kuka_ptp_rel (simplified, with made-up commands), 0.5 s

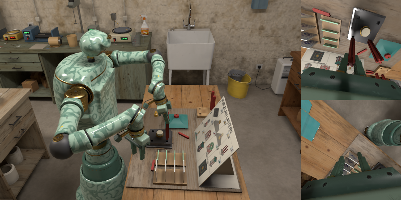R joints 89 81 -74 120 135 -122 28, 374 -388 1064, 0 0 -100, -81 59 0, 40. L joints 105 -1 -103 87 112 -93 121, 471 -68 1018, 26 1 -97, -7 100 0, 17. Torso joints 352. Base. Camera 581 -1159 1839, -15 83 -53, 99 15 -4

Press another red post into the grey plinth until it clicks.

L: PTP_REL {A1 -1.21, A2 -0.10, A3 -0.76, A4 0.19, A5 -1.65, A6 0.94, A7 0.26}
L: GRIP(0.4)
